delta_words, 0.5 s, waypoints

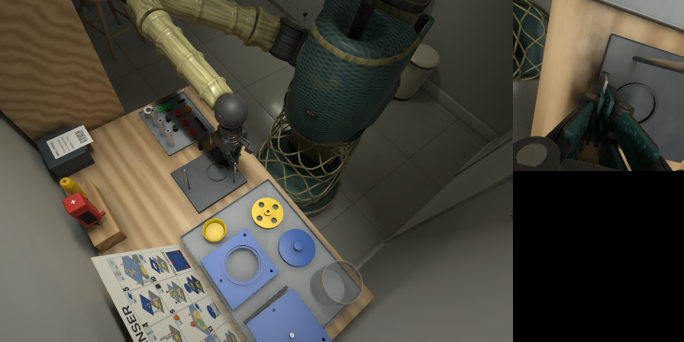R -10 823 482, 1 100 -1, -79 0 -61, 2. Camera 879, 8 88 47, 100 -9 0

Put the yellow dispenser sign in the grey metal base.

R down 4 open 15
